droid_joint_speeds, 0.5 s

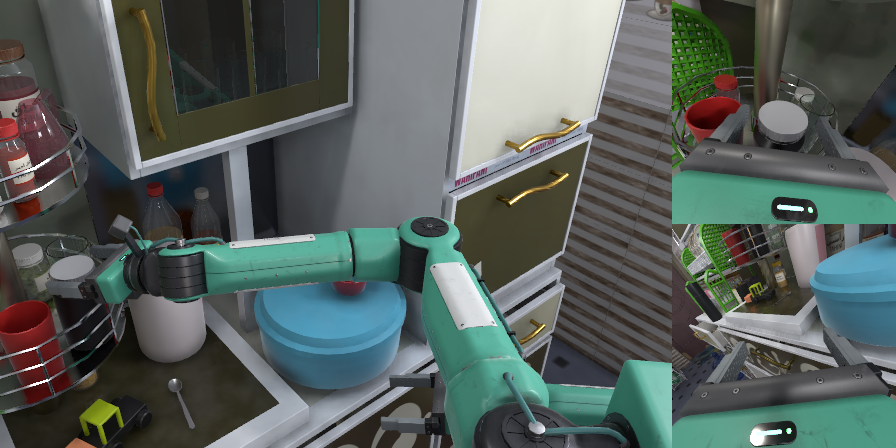R joints 52 -4 -91 85 -154 9 -144, 411 365 75, 7 98 -16, 98 -10 -16, 106. L joints 88 10 91 97 158 33 -69, 410 885 320, 22 95 -21, 97 -23 1, 93. Torso joints 733. Camera -328 385 898, 84 9 -53, 11 -99 0

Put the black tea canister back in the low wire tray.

[0.01, 0.00, 0.00, 0.00, 0.00, 0.01, 0.00, 0.04, 0.10, -0.38, -0.08, 0.54, -0.08, 0.17, -0.05, 0.15, -0.005]
